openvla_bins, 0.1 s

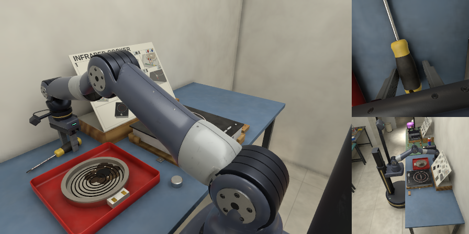R -396 108 819, 0 90 44, -86 -22 46, 50. Base. Camera 466, 0 -89 -45

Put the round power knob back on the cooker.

128 128 128 128 128 128 116 128 128 128
